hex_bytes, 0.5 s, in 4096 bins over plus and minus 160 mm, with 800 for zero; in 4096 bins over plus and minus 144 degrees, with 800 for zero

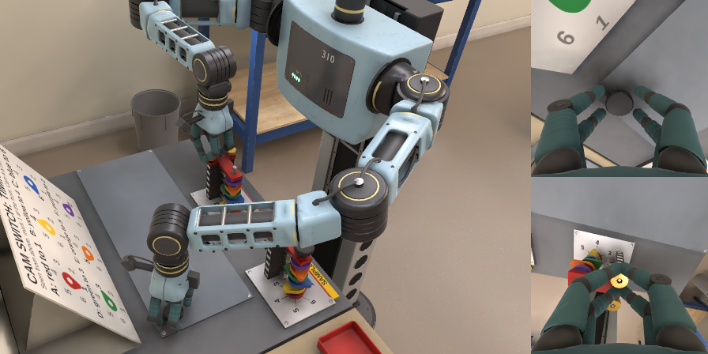R -54 745 925, 0 100 0, -70 0 71, 0, tips 19 -3 129, 19 6 131, -19 5 131, -19 -5 130. L -97 858 588, 0 100 0, 22 0 98, 38, tips 19 27 131, 19 -27 131, -19 -28 131, -19 28 131. Camera 887, 6 65 75, 100 -9 0

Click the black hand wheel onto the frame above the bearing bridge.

81A7E5801801800B82FF48008008008008008008008008008008008008018057FE800800800A92800800800800800800800800800800800800
